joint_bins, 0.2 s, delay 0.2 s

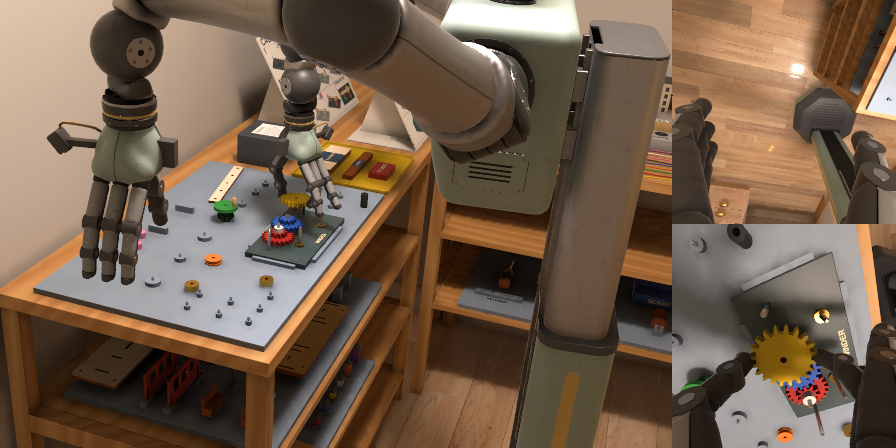R joints 98 63 -118 117 -69 -5 -12, 424 -328 85, -1 1 -100, -90 43 2, 56, tips 0 -38 145, 23 86 142, 0 35 146, -23 78 145. L joints 151 59 -142 114 -83 26 -137, 447 392 326, 0 0 -100, 0 -100 0, 126, tips 0 76 145, 23 -74 147, 0 -74 147, -23 -74 147. Torso joints 792. Base. Camera 48 1259 806, 16 -89 -43, -98 -21 6

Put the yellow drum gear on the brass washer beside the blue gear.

126 128 128 126 130 127 127 82 128 128 128 128 128 128 128 128 128 128 128 128 128 128 128 128 128 128 128 255 128 128 128 128 128 128 128 128 128 128 128 128 128 128 128 128
